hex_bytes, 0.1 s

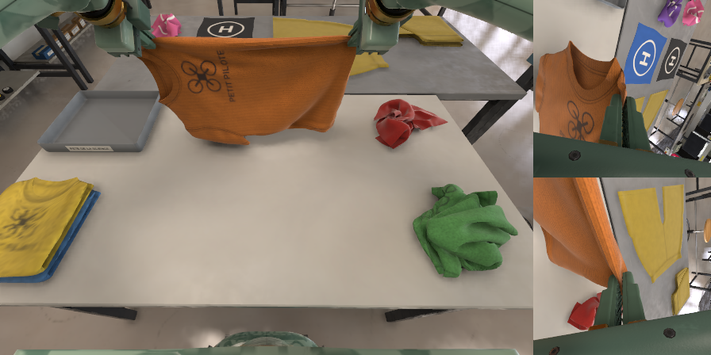R 173 205 488, -1 69 72, 0 -72 69, 4. L -235 209 487, 0 70 71, -1 -71 70, 4. Base. Head 0 54. Camera 516, 0 81 59, 100 0 0

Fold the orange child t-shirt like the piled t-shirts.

80277980382D8017FFFB47FF77F7F783B7FF800FEE800800800800800
